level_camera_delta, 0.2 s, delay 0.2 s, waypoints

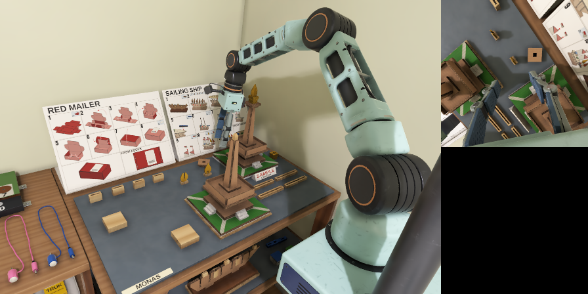R 39 500 990, -14 99 -4, -25 1 97, 64. Base. Camera 674, 4 48 88, 100 -8 0

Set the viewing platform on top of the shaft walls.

R448568555503522488500 B500500500
